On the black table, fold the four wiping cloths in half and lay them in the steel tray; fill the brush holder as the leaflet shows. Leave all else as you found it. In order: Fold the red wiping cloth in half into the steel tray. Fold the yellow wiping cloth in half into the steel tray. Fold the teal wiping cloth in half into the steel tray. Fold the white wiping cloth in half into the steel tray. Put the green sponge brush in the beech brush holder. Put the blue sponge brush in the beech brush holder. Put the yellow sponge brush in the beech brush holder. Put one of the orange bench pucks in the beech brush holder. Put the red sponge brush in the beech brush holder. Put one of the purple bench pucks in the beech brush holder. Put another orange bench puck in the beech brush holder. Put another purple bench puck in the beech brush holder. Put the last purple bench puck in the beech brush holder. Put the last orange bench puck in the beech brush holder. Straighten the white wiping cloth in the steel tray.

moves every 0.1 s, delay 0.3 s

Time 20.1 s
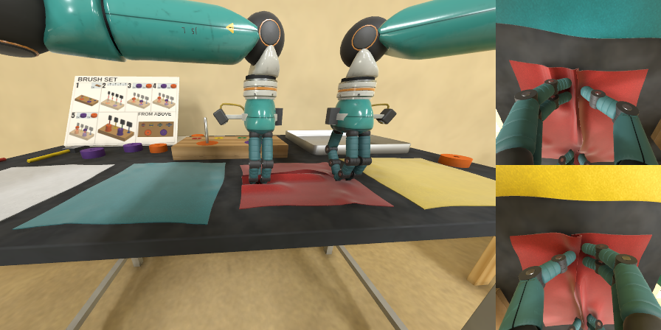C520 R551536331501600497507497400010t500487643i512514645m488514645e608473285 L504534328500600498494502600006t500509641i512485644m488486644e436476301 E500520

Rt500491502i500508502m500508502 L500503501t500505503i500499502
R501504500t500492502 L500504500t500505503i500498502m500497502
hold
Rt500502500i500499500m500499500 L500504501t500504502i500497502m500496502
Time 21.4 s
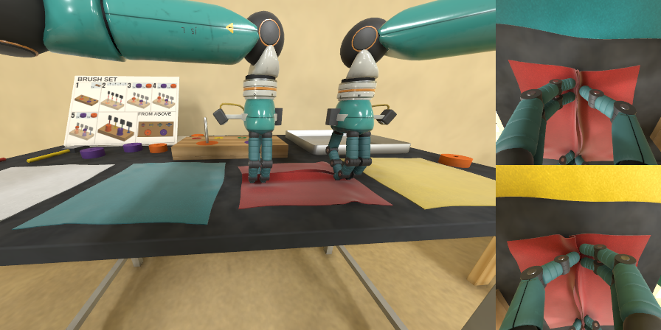C520 R551536331501600497507497400000t500494640i512509643m488510643e608473285 L504534328500600498493502600006t500511643i512488645m488488645e436476301 E500520

Rt500496503i500502502 Lt500511503i500493503
Rt500496502m500501501 Lt500504501i500497501m500497501
Rt500495502i500504502m500503502 L500504501t500497500i500502500m500502500
R500504500t500493503i500506502m500505502 Lt500492498i500505499m500506499
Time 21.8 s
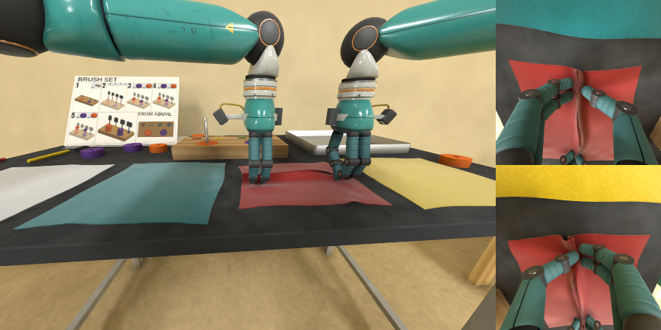C520 R551536331501600497507497400001t500492642i512509644m488510644e608473285 L504534328500600498494502600012t500514644i512485645m488485645e436476301 E500520

Rt500492503i500507502m500506502 Lt500487496i500509497m500509497
Rt500492503i500507502 L500503500t500490496i500508497
R500504500t500491503i500508503m500507503 Lt500496499i500506499m500506499
Rt500492503i500506503m500505503 L500502501i500503500
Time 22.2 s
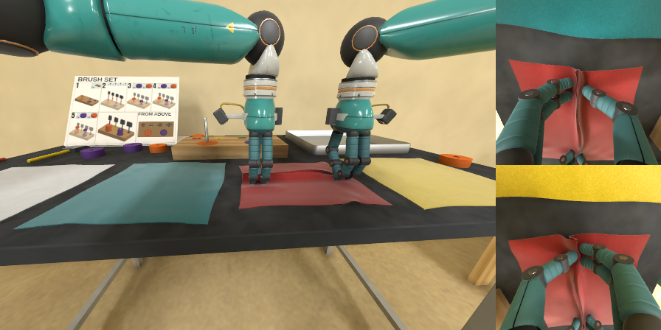C520 R551536331501600497507497400003t500490643i512510645m488511645e608473285 L504534328500600498494502600011t500512644i512485646m488485646e436476301 E500520

R500503499i500506503m500505503 L500503501t500500501m500501501
R500504499t500494503 Lt500501501i500502500m500500501
Rm500505502 Lt500502502i500501501m500499501
Rt500499500i500501500m500501500 Lt500499500i500503500m500501500
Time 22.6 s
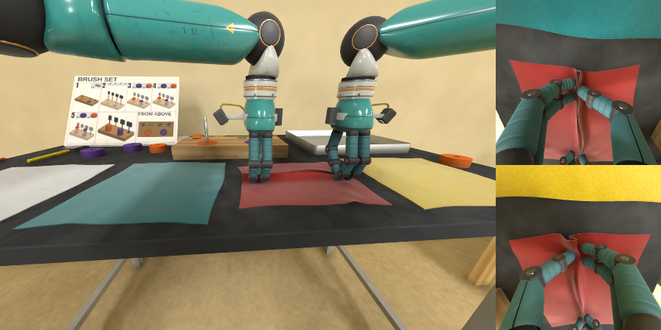C520 R551536331501600498507498400009t500486645i512512646m488512646e608473285 L504534328500600498494502600000t500507642i512489645m488490644e436476301 E500520

Rt500507497i500495498m500495498 Lt500497499i500504499m500502499
R500504500t500512495i500491497m500490497
Rt500515494i500489496m500489496 Lt500499500i500503500m500501500
Rt500516492i500486494m500486494 Lt500495498i500506499m500504499
R500503501t500516492i500486494m500485493 L500503501t500489495i500510497m500508497
R500504501t500513493i500488495m500487494 Lt500488494i500512496m500510496
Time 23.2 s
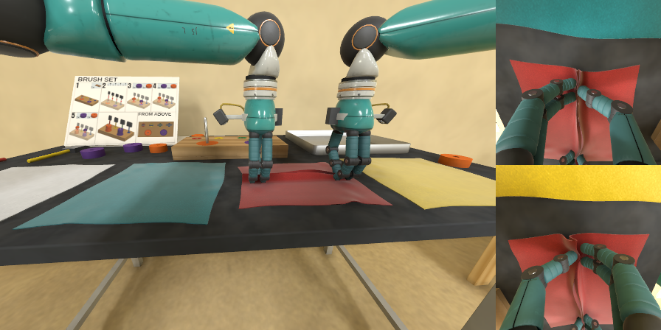C520 R551536331501600497507497400001t500492643i512509645m488509645e608473285 L504534328500600498494502600000t500507643i512489645m488491644e436476301 E500520

Rt500512494i500489496m500488495
Rt500511495i500490496m500489496 Lt500490495i500510496m500509497
Rt500510495m500490496 Lt500491496i500509497m500508498
Rt500516492i500486494m500485494 Lt500485492i500514494m500512495
Rt500521487i500481491m500480490 L500504501t500477486i500521491m500519491
Rt500522487 Lt500477485i500521490m500520490
Rt500522486i500480490 Lt500477485
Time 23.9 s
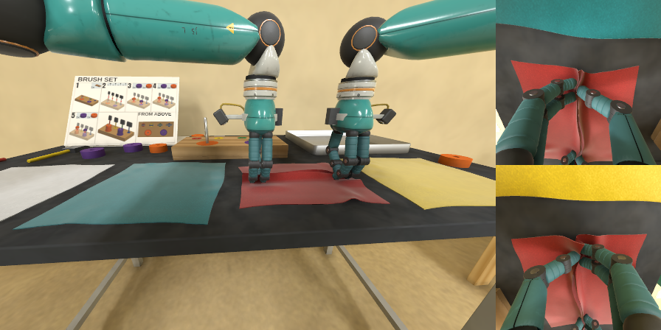C520 R551536331501600497507497400000t500494642i512508645m488508645e607473285 L504534328500600498494502600000t500506643i512490645m488491645e436476301 E500520

hold
L500503501
hold
hold
hold
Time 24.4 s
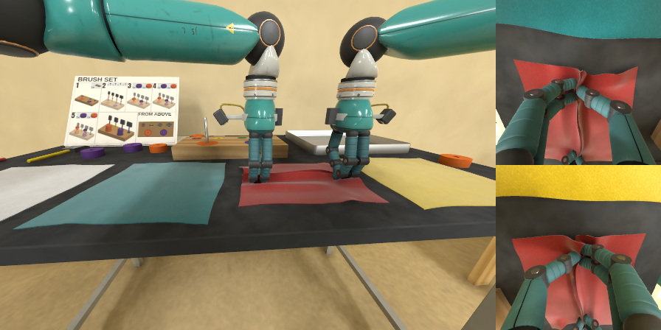C520 R551536331501600497507497400000t500494642i512507645m488507645e607473285 L504534328500600498494502600000t500505643i512491645m488492645e436476301 E500520

hold
hold
hold
hold
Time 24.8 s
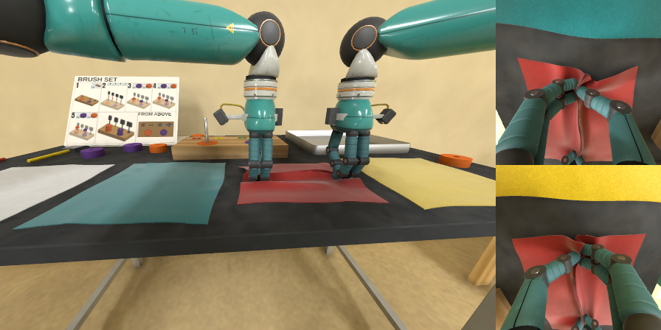C520 R551536331501600497507497400000t500495642i512507645m488507645e607473285 L504534328500600498493502600000t500505643i512492645m488492645e436476301 E500520

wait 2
R501499500 L500499501
R501494500 L500494501
R500488500m500480490 L500486501
R499482500 L500481500
R500479500 L500480499
R500479500 L500480500
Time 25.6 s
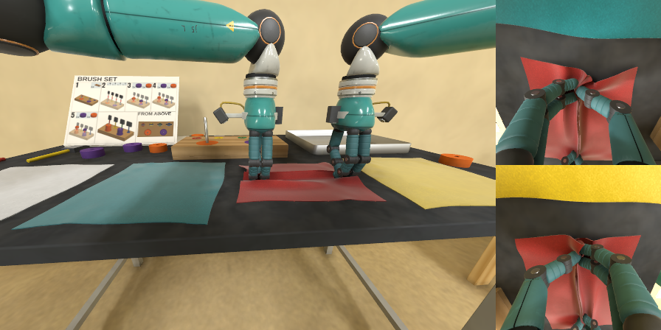C520 R551535331501600497507497400000t500495642i512507644m488507645e608472285 L504533328500600498494502600000t500505643i512492645m488493645e436475301 E500520

R500481499 L500480500
R500480500 L500480500
R500480500 L499480500
R500480500 L500481500
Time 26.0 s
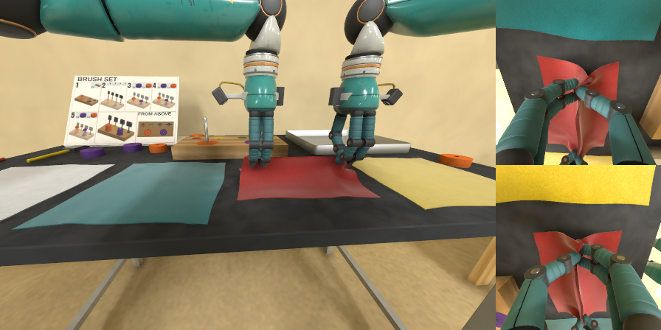C520 R551525331501600497507497400000t500495642i512507644m488506645e608468285 L504523328500600498494502600000t500505643i512492645m488493645e436470302 E500520

R500480500 L500481500
R500481500 L500481500
R500481500 L500480501
R500480500e497488501 L500480500
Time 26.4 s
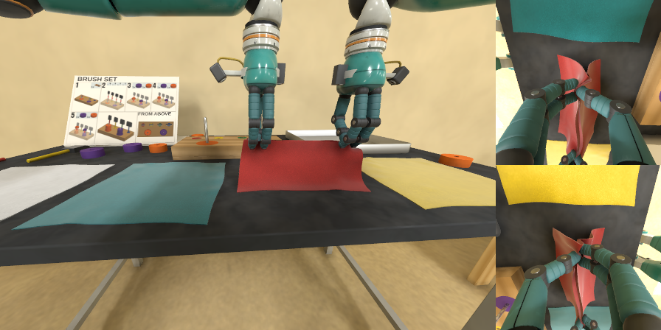C520 R551516331501600497507497400000t500495642i512507644m488506645e607464285 L504514328500600498494502600000t500505643i512492645m488493645e437465302 E500520

R500480500e498487500 L500480500
R500480499 L500480500e502483499
R501481499 L500481500e501479498
R501481500 L500481501
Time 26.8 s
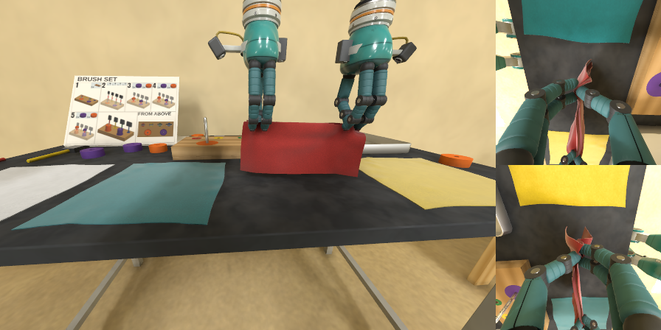C520 R551508331501600497507497400000t500495642i512507644m488506645e607461285 L504507328500600498494502600000t500505643i512492645m488493645e437461302 E500520

R500484500 L500484500
R499490500 L500490500
R500494500 L500494500
R500498500
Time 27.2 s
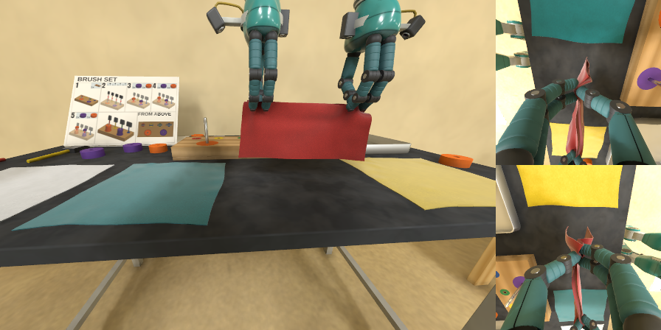C520 R551500331501600497507497400000t500495642i512507644m488506645e606456285 L504498328500600498494502600000t500505643i512492645m488493645e438454301 E500520

hold
hold
hold
hold
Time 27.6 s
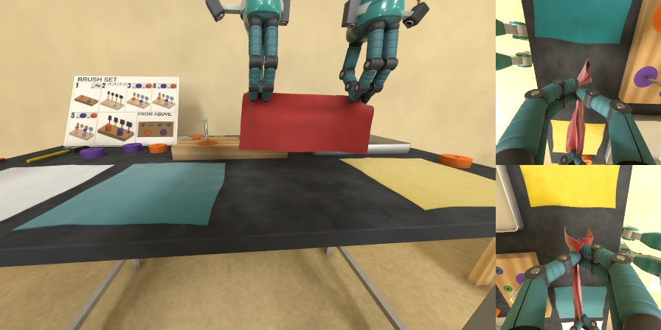C520 R551497331501600497507497400000t500495642i512507644m488506645e606455286 L504495328500600498494502600000t500505643i512492645m488493645e438452300 E500520

hold
hold
hold
hold
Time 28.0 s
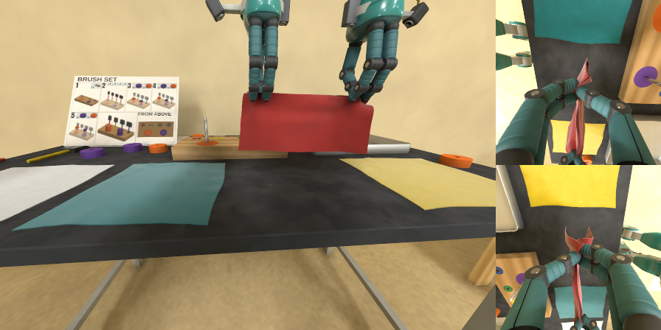C520 R551497331501600497507497400000t500495642i512507644m488506645e606455286 L504495328500600498494502600000t500505643i512492645m488493645e438452300 E500520

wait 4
B501498500
B502495500
B503491501
B504488501
B506485502
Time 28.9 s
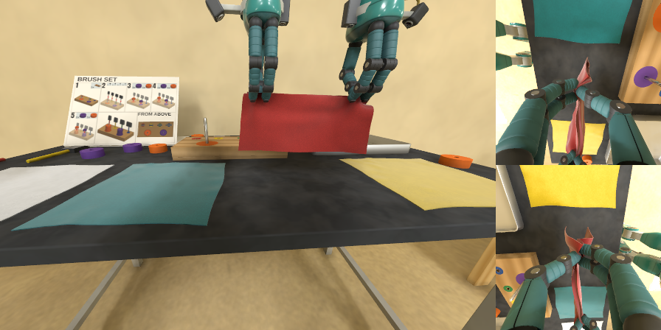C520 R551497331501600497507497400000t500495642i512507644m488506645e606455286 L505495328500600498494502600000t500505643i512492645m488493645e439452301 E500520

B507482502
B508480502
B509477502
B510474502
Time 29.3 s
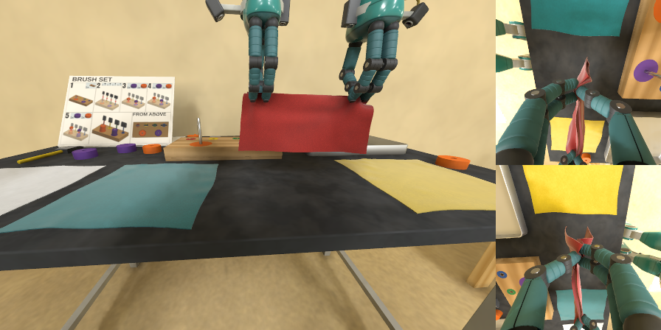C520 R553498326501600497506497400000t500495642i512507644m488506645e607456280 L507496324500600498495502600000t500505643i512492645m488493645e440453297 E500520

B510472502
B511470503
B512468503
B513467503
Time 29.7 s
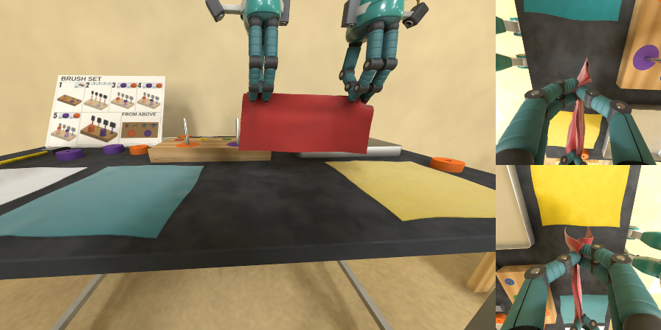C520 R554498335501600497507497400000t500495642i512507644m488506645e608457289 L507496333500600498494502600000t500505643i512492645m488493645e440454304 E500520

B514465503
B514463504
B514462504
B514462503
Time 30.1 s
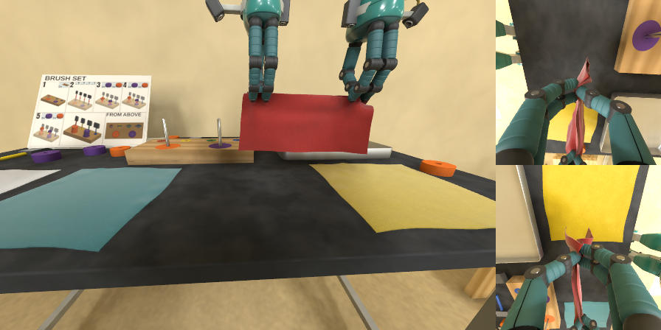C520 R556496333501600497508497400000t500495642i512507644m488506645e611455289 L509494330500600498493502600000t500505643i512492645m488493645e444452301 E500520

B515462503
B515462504
B515461504
B514461503
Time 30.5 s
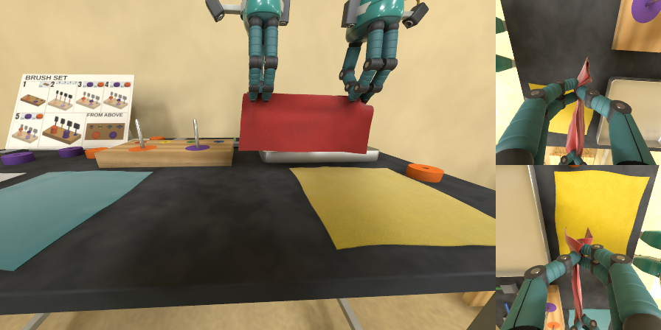C520 R556498335501600497507497400000t500495642i512507644m488506645e611456291 L510496333500600498494502600000t500505643i512492645m488493645e444453305 E500520

B514462503
B514464504
B514465504
B513466503
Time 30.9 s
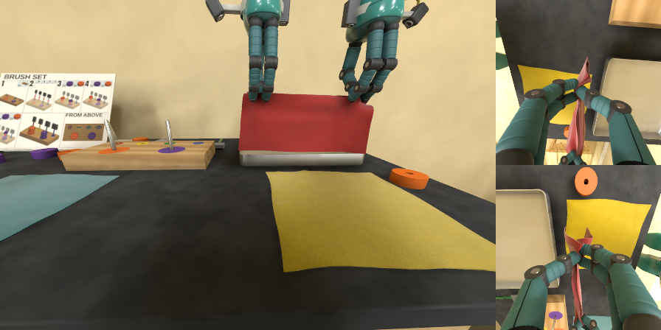C520 R553495335501600497508497400000t500495642i512507644m488506645e608453290 L507493332500600498493502600000t500505643i512492645m488493645e441450303 E500520

B512467503
B512469503
B511471503
B510474502
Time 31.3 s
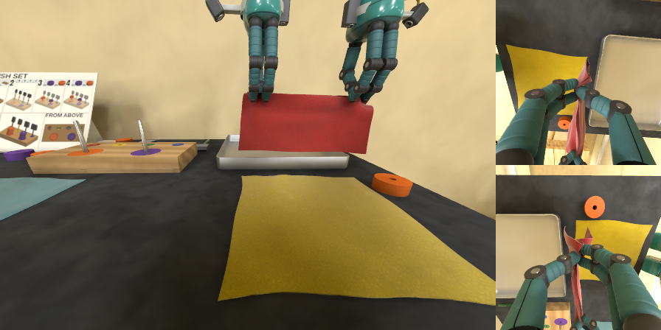C520 R553493332501600497507497400000t500495642i512507644m488506645e606452286 L506491330500600498494502600000t500505643i512492645m488493645e438449301 E500520

B509476502
B508479502
B507482502
B506484501
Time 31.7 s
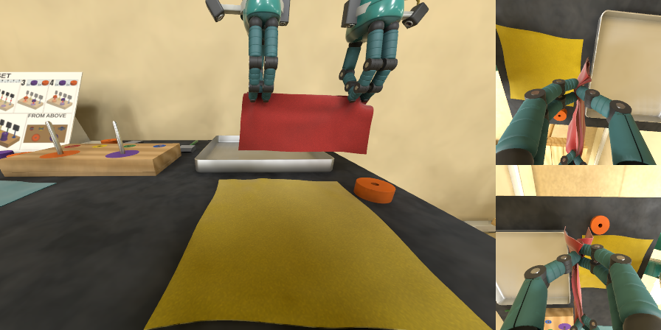C520 R551496334501600497507497400000t500495642i512507644m488506645e604455288 L504494332500600498494502600000t500505643i512492645m488493645e437452303 E500520

B505487501
B504490501
B502494501
B501497500
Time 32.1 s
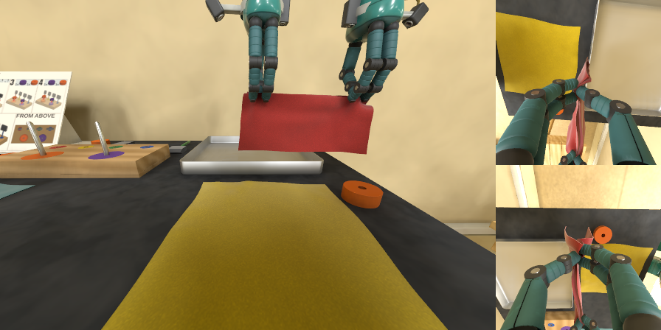C520 R548496332501600497508497400000t500495642i512507644m488506645e603455287 L502494329500600498493502600000t500505643i512492645m488493645e435452301 E500520

hold
hold
hold
hold
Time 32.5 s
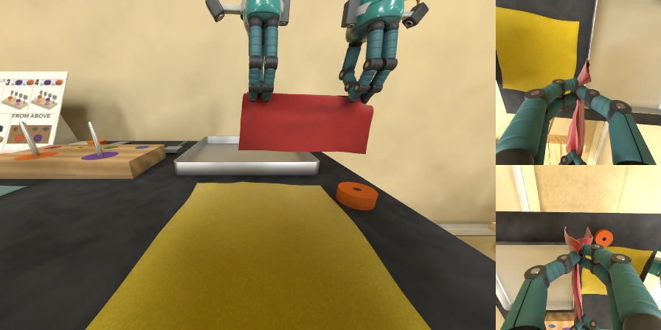C520 R552496330501600497507497400000t500495642i512507644m488506645e606455285 L505494328500600498494502600000t500505643i512492645m488493645e439452300 E500520

hold
hold
hold
hold
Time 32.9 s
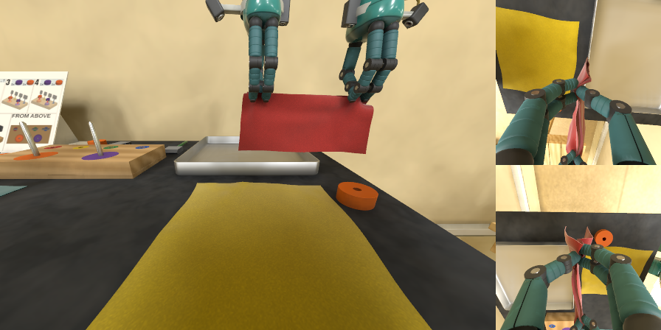C520 R552496330501600497507497400000t500495642i512507644m488506645e606455285 L505494328500600498494502600000t500505643i512492645m488493645e439452300 E500520

R496500505502500500500 L496500505502500500500
R492500511504501500500 L492500512504501500500
R487500517506501500500 L487500518505501500500
R484499521507501501500 L484500523507501500500
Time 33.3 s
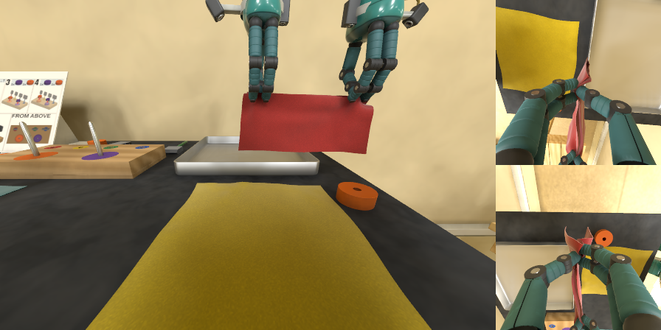C520 R551496331501600498507498400000t500495642i512507644m488506645e606455285 L504494329500600499494501600000t500505643i512492645m488493645e439452300 E500520

R482499523508502501500 L482500525508501501500
R482500523509502500500 L483500525508502501500
R483500523509501500500 L483500525508502500500
R483500523509501501500 L483500525509501500500
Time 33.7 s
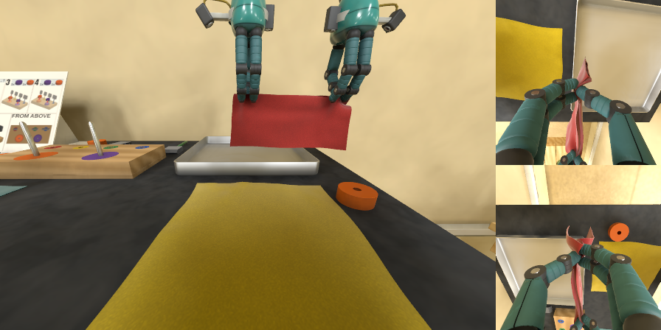C520 R545496340500600508504508400000t500495642i512507644m488506645e600455289 L498494338500600509496491600000t500505643i512492645m488493645e434451300 E500520

R483500523509502501500 L483500526509501500500
R484500524509502500500 L484500526508501500500
R485500524509501500500 L485501526508501500500
R487501525509500501500 L487502526509501500500
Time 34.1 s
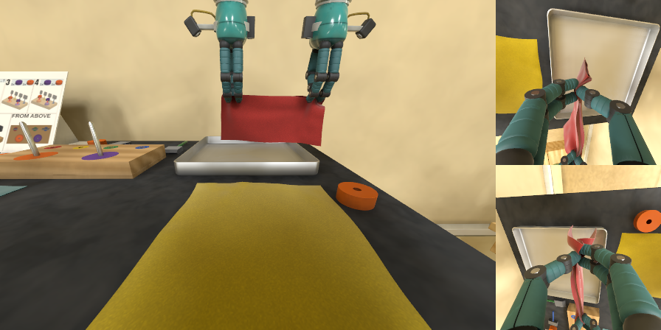C520 R537496350500598521502521402000t500495642i512507644m488506645e594456293 L490494350500598521498479598000t500505642i512492645m488493645e429451299 E500520

R489502527509500501500 L489502527509501501500
R491502527508501500500e486499505 L491502528509501501500
R492503528509501500500 L493503529509500500500
R494503529509500500500 L494504529509500500500
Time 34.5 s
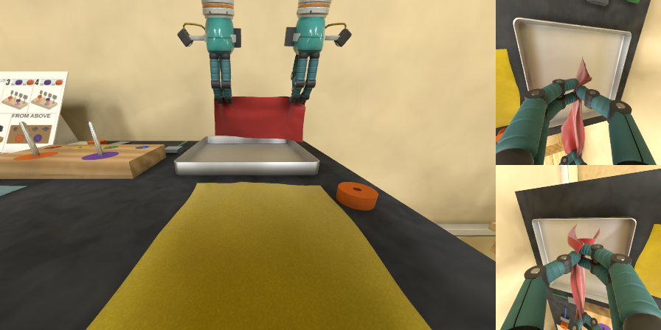C520 R532496361500595532501532405000t500495642i512507644m488506645e589456295 L485495360500595532499468595000t500505642i512492645m488493645e427452299 E500520

R495504529509500500500 L495504529509500500500
R495504529509500500500 L496503529509500500500
R495505529509500500500 L496504529508501500500
R495506529509500501500 L496506529508500500500
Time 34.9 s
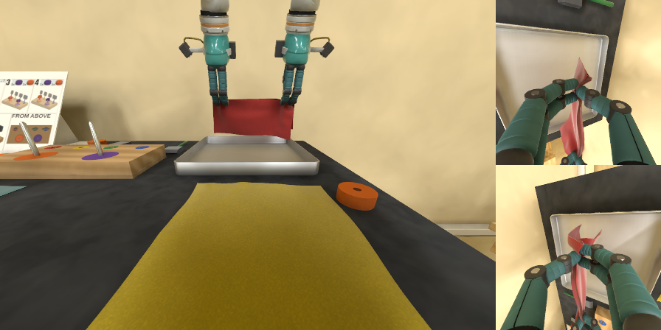C520 R529498373500590544501544410000t500495642i512507644m488506645e583457297 L482496373499590544500456590000t500505642i512492645m488493645e427454299 E500520

R496508529509500501500 L497509528509500500500
R498510528509500500500 L498510527509500500500
R498512526508500500500 L498512526509500500500
R498514524508500500500 L499513525508501500500
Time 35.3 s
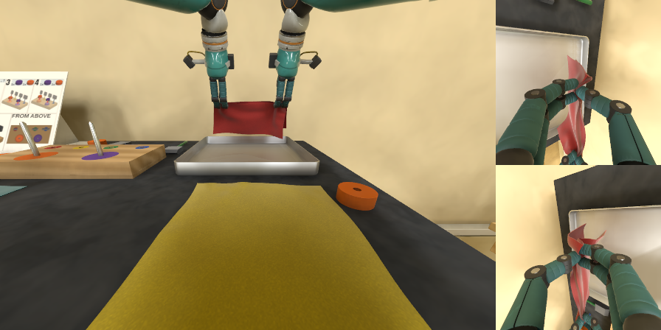C520 R526501388500583556500556417000t500495642i512507644m488506645e575461299 L480499388499583556500444583000t500505642i512492645m488493645e431458300 E500520

R499513520507500500500 L499513520506501500500
R500509514505500500500 L500509514505500500500
R500504507 L501504507
L500501502
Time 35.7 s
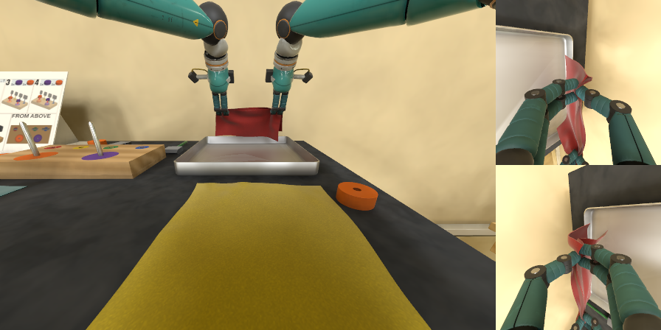C520 R526506398500576564500564424000t500495642i512507644m488506645e571464300 L479504398500577564500436577000t500505642i512492645m488493645e435461301 E500520

R500500500
hold
hold
hold
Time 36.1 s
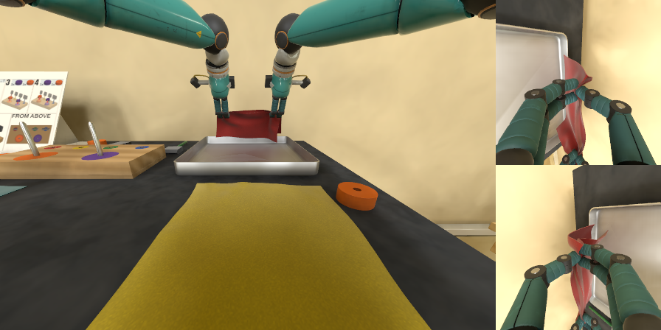C520 R526507401500574567500567426000t500495642i512507644m488506645e568466300 L479506401500574567500433574000t500505642i512492645m488493645e437464301 E500520

hold
hold
hold
hold
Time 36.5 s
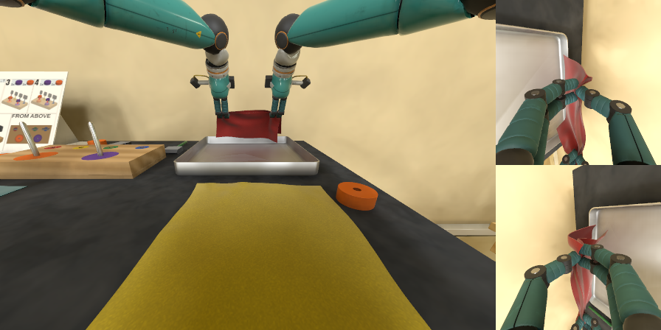C520 R526507401500574567500567426000t500495642i512507644m488506645e568466300 L479506401500574567500433574000t500505642i512492645m488493645e437464301 E500520

hold
hold
hold
hold
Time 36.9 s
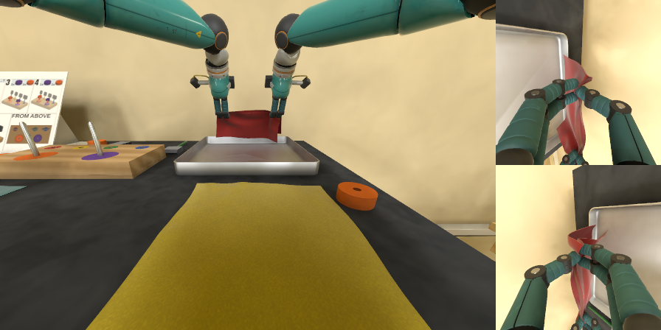C520 R526507401500574567500567426000t500495642i512507644m488506645e568466300 L479506401500574567500433574000t500505642i512492645m488493645e437464301 E500520

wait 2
R500502498 L500502498
R500504496 L500504495
R500507493 L500507493
R500508491 L500508491500500499500
R500509491 L500509491
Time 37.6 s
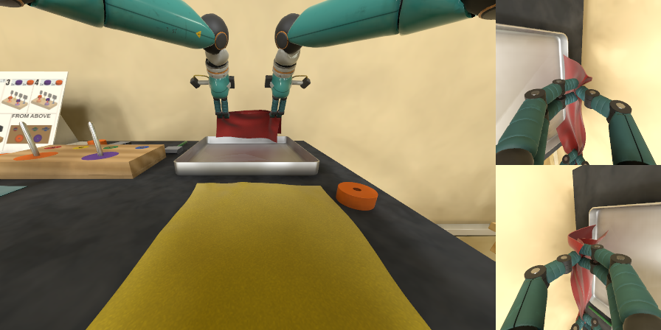C520 R526508400500574567500567426000t500495642i512507644m488506645e569467300 L479506400500574567500433574000t500505642i512492645m488493645e437464301 E500520

R500509491 L499509491
R500509491 L500510490
R500509491e509501498 L500509490
R500509491499500500500 L500508491
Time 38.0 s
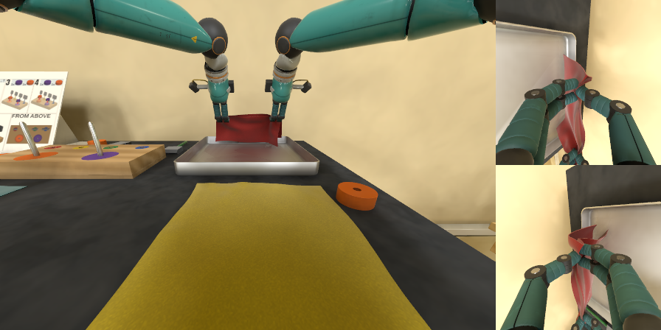C520 R526511397500574567500567426000t500495642i512507644m488506645e572468300 L479509397500574567499433574000t500505642i512492645m488493645e432465301 E500520

R500508491 L501509491499500500500
R500509490 L500509491
R501509491499500500500 L500509491499500500500
R501509491 L500509490
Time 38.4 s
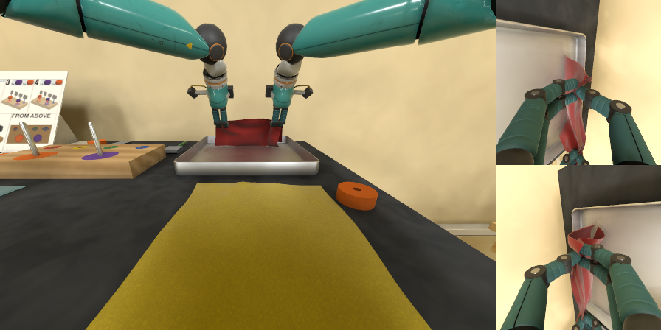C520 R526515392500575566500566425000t500495642i512507644m488506645e577470299 L479514392500574567499433574000t500505642i512492645m488493645e428467300 E500520

R500509490 L500509490499500500500
R499509490499500500500 L500509491499500500500
R500509491 L500509491499500500500
R501509491499500500500 L500509490
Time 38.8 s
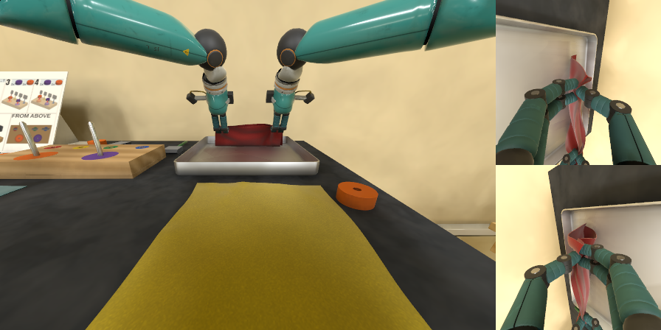C520 R526519388500575566500566425000t500495642i512507644m488506645e580472298 L479518388500575566499434575000t500505642i512492645m488493645e425469299 E500520

R500509491 L500509490499500500500
R500508491499500500500 L500508491498500500500
R500508490498500500500 L500508491
R500508490 L500508490499500500500
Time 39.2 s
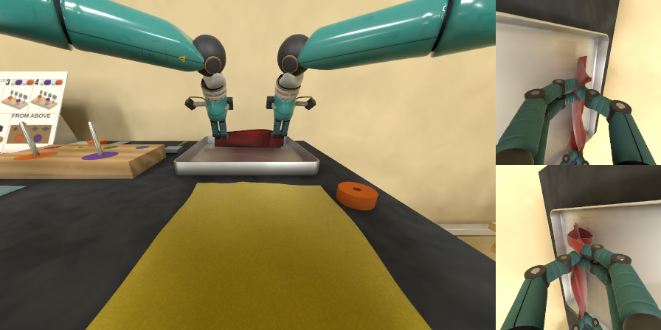C520 R526523384500576565500565424000t500495642i512507644m488506645e582473297 L479522384500576565499435576000t500505642i512492645m488493645e423470299 E500520

R500509490498500500500 L500509490498500500500
R500508490 L500508490
R500508490498500500500 L500508490498500500500
R500508490 L499508490e496499499
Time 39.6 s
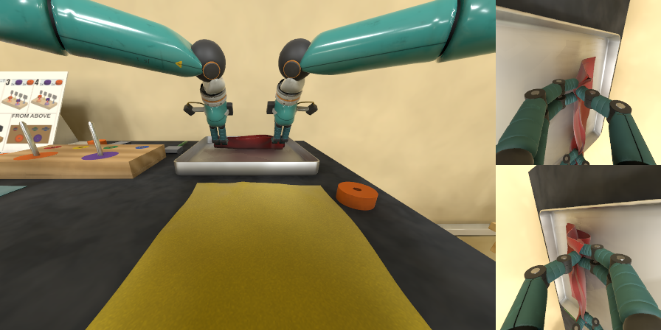C520 R526527380500577563500563423000t500495642i512507644m488506645e584475297 L479525379500577563500437577000t500505642i512492645m488493645e421472298 E500520

R500507490498500500500 L500508490498500500500
R500506492 L500505492
R500504495 L500504494
R500503497 L500503497
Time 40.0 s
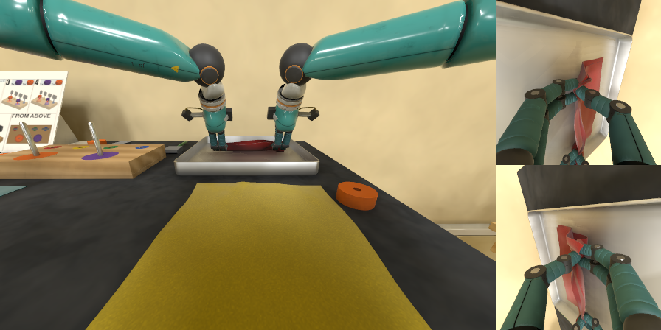C520 R526530376500579562500562421000t500495642i512507644m488506645e586476296 L479528375500579562500438579000t500505642i512492645m488493645e419472298 E500520

hold
hold
hold
Rt500518489i500484492m500484491 Lt500481488i500517492m500516492
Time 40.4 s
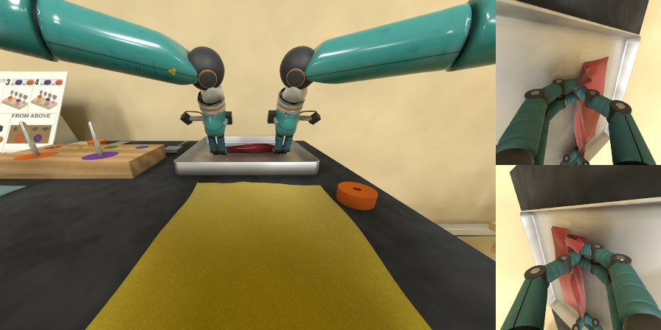C520 R526532373500580561500561420000t500495642i512507644m488506645e587477296 L479530373500580561500439580000t500505642i512492645m488493645e419472298 E500520

Rt500505497i500496498m500496497 Lt500495496i500505497m500504497
Rt500488502i500510501m500511500 Lt500512502i500490501m500490501
Rt500482504i500516502m500516501 Lt500518503i500485502m500485502
Rt500479504i500517502m500517502 Lt500520503i500484502m500483502
Rt500488502i500510501m500510501 Lt500512502i500490501m500490501
Rt500496501m500504501 Lt500504501i500496501m500496501
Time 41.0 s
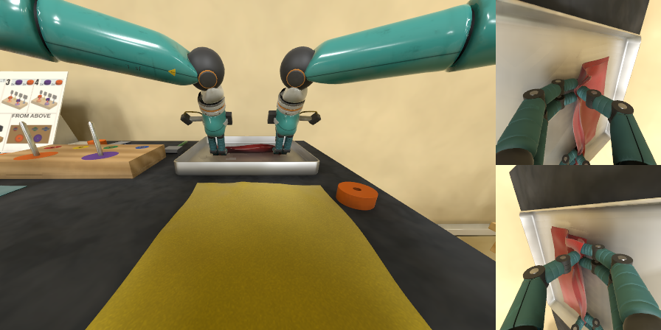C520 R526532373500580560500560420002t500491642i512510645m488510645e587477296 L479530373500580561500439580003t500509643i512489645m488490644e419472298 E500520

R500500500
Rt500501500 Lt500499500i500498501m500498501
Lm500497501
hold
Li500497501
Lm500496501
hold
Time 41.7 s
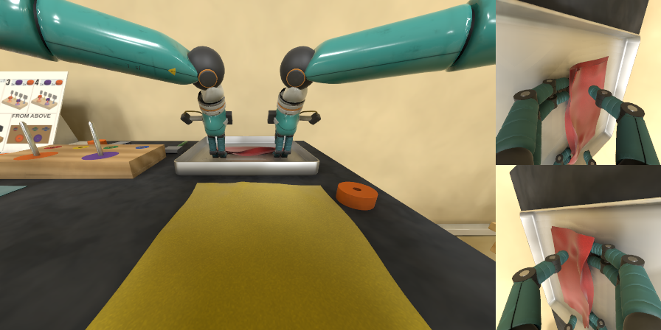C520 R526532373500580560500560420029t500476645i512523646m488522647e587477296 L479530373500580561500439580028t500524645i512478647m488479646e419472298 E500520

hold
Li500496500m500496501
hold
Lm500495501
hold
Li500497501
hold
R500500498 L500501497m500495502
R500498494 L499500493499500500500
R500496489 L499499489
R500494485499500500500 L500497485i500498501
R500493483t500497500i500502500m500503500 L500494483499500500500t500503500i500499500m500494500
R500490483499500500500 L500491483498500500500m500496500
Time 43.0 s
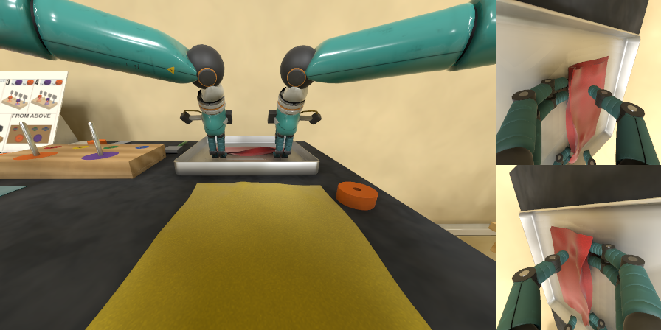C520 R526531372500580560500560420029t500476645i512523646m488523647e588476295 L479529371500580560500440580030t500524645i512476647m488477647e418472297 E500520

R501488484498500500500m500502500 L500488485498500500500m500500499
R500486486497500500500 L500486487498500500500t500501500m500503499
R500485487497500500500 L500485487497500500500
R500485487497500500500 L500484487497500500500
